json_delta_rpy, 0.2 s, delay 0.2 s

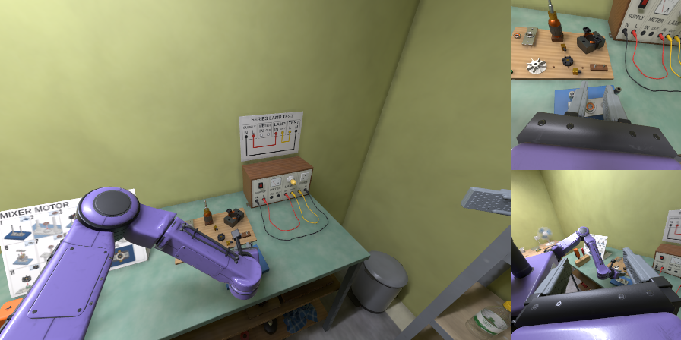R 322 -212 1364, 20 98 -7, 98 -20 1, 94. L 542 156 934, 78 27 -57, 34 -94 2, 30. Base. Camera 139 18 1510, 85 19 -50, 22 -98 0

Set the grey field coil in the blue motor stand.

{"left": {"position": {"x": 23.7, "y": 12.1, "z": -3.1}, "rotation": {"roll": -1.6, "pitch": 6.3, "yaw": -4.8}}}
